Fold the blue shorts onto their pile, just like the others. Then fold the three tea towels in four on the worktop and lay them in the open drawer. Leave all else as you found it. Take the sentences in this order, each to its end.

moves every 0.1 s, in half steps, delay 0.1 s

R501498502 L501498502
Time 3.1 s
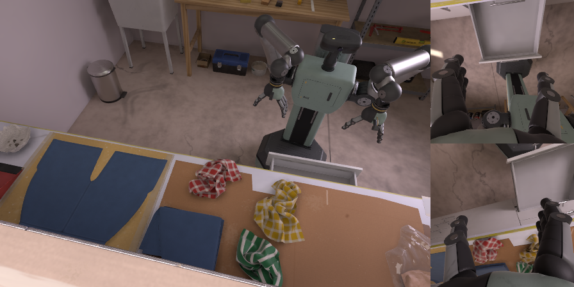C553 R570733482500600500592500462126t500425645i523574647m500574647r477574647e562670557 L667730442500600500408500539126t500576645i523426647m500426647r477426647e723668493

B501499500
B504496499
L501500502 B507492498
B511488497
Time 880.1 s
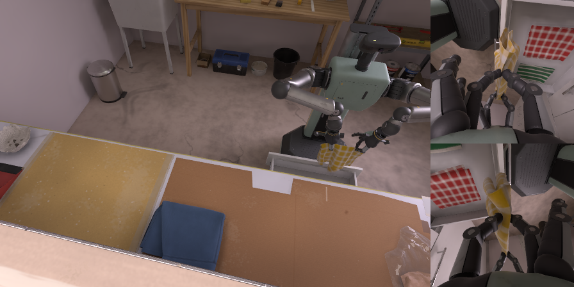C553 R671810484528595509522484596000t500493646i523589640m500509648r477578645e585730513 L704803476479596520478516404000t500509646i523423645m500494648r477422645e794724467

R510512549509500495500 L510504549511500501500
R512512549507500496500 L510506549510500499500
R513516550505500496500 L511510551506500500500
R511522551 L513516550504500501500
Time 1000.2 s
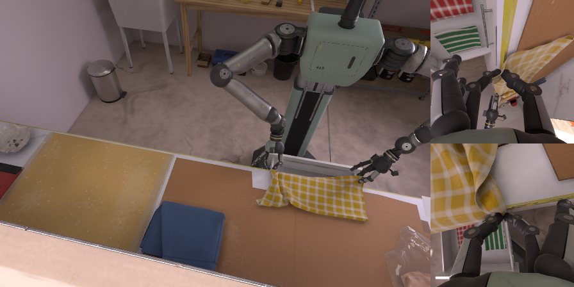C553 R573783425494580440405514528000t500493646i523592638m500509648r477592638e509683480 L673774405442576471481453414000t500507645i523423645m500491648r477423646e771677457

Ri500493504
Rt500525486i500493504m500464478r500496502
Rt500526485i500493504m500463476r500496503
Rt500527484i500493504m500462475r500495503
Ri500493504
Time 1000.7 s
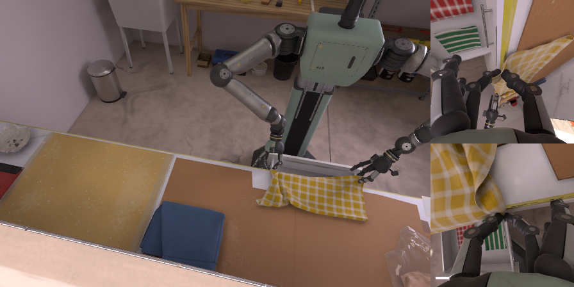C553 R573783426494580440405514529000t500493646i523586641m500509648r477587641e509683480 L673773405442576471481453414000t500507645i523423645m500491648r477423646e771677457

Rr500500499
Rr500500499
Rr500498501
Ri500496502r500495502
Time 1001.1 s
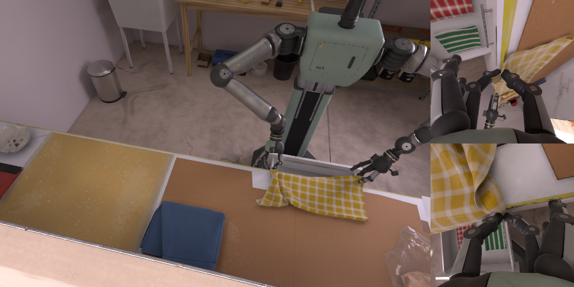C553 R573783426493580440405514529000t500493646i523584642m500509648r477584642e509684480 L673774405442576471481453414000t500507645i523423645m500491648r477423646e771677457

Rr500495503
hold
Rr500497501
Rr500499500
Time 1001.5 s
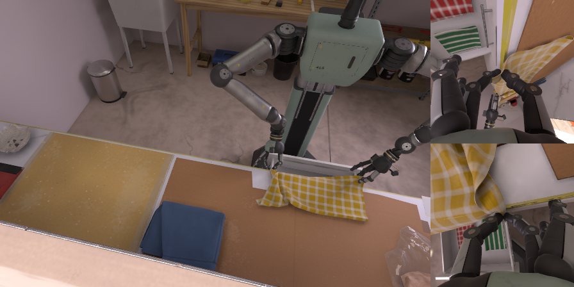C553 R573783426493580440405514529000t500493646i523584642m500509648r477578645e509684480 L673774405442576471481453414000t500507645i523423645m500491648r477423646e771677457

hold
Rr500500499
R501492502502498499500r500499500 L501496502
R501484504504500499500 L501492502
R500474506506502498500i500496502 L500486500
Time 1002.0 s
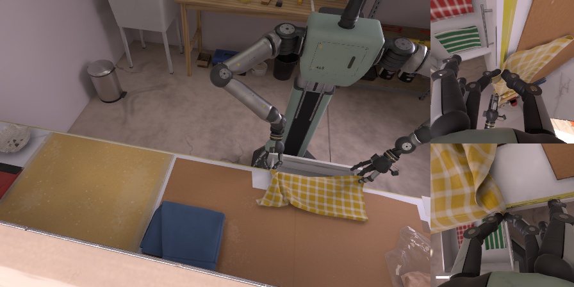C553 R573782426494581442405514529000t500493646i523582643m500509648r477577645e509683480 L673773405442576471481453414000t500507645i523423645m500491648r477423646e771677458

R498468509506502498500 L500484500
R494466508505504496500t500525486i500497501m500464478 L500482500
R491466505505504496500t500519490i500497501m500472485r500499501 L500482500
R490468503507504496500t500515493i500497501m500479490 L501484502
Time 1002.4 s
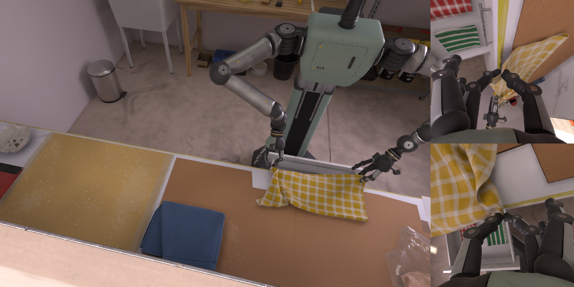C553 R572775427494583445407515533000t500493646i523578645m500509648r477577645e508679481 L673769405442576471481453414000t500507645i523423645m500491648r477423646e772676459

R492468502507504496500 L500484500502500499500
R492468502507506494500 L499484498
R488468501505506494500r500501500 L500484500502500499500
R490474501505504496500 L498488501
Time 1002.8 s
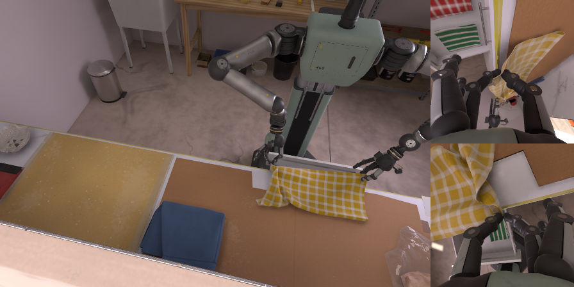C553 R571769427495586449408517536000t500492646i523577645m500509648r477576646e507675481 L673767404442577472481454413000t500507645i523423645m500491648r477423646e772675459

R492480502 L498490501
R496490501502500499500
Ri500501500
hold
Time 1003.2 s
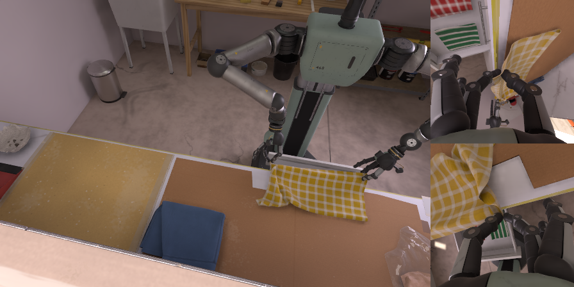C553 R569765427496587451409517538000t500492646i523577645m500509648r477578646e506672483 L673765404442577473481455413000t500507645i523423645m500491648r477423646e772675460

hold
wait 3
R499494502501500498500 L500492500
R498486499 L499484498501500498500
R497476497503500495500 L498476499
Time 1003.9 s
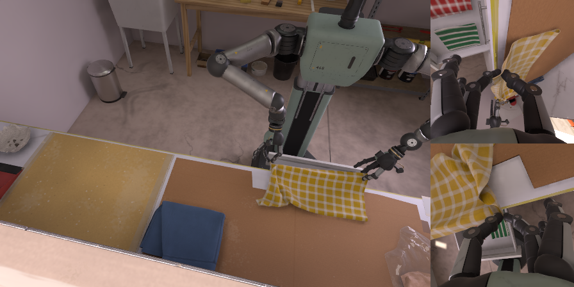C553 R569765427497588452409518538000t500492646i523578645m500509648r477578646e505672483 L673765404443577473481455413000t500507645i523423645m500491648r477423646e772675460

R494472495504500493500 L497470497
R492464494504500491500 L498464494502500499500
R493458492505500490500 L498458492503500497500
R493452490507500490500 L495452491
